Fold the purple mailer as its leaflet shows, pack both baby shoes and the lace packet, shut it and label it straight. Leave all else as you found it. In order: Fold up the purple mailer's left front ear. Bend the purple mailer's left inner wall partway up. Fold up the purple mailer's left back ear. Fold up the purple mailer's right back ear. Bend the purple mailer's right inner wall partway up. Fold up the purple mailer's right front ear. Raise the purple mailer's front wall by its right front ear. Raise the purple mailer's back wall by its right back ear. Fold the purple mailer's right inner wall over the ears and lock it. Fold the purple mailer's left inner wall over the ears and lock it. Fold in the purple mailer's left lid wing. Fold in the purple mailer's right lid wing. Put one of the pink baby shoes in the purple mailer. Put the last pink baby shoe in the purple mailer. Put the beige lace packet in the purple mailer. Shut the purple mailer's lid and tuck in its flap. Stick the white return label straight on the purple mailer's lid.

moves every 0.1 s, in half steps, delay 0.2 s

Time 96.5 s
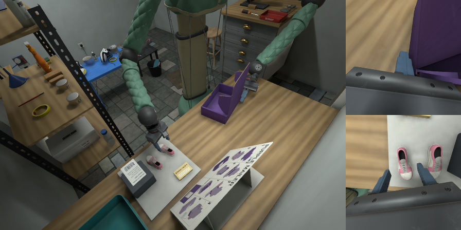C550 R463704366517598489447500415066e415641494 L582712442456564438418500558000e693613544

R501520504
hold
hold
hold
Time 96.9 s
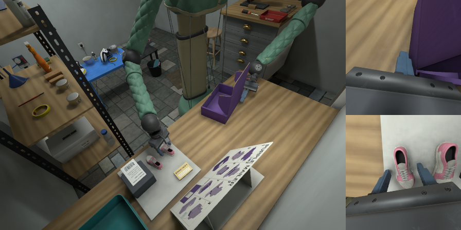C550 R463713367517598489447500415066e417643494 L582712442456564438418500558000e693613544

hold
hold
hold
R501494504
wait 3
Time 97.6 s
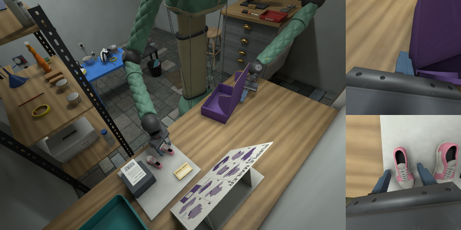C550 R464712367517598489447500415066e417643494 L582712442456564438418500558000e693613544

R500496502500500500496
hold
R500494502500500500496
R500494502500500500496
R500496502500500500496
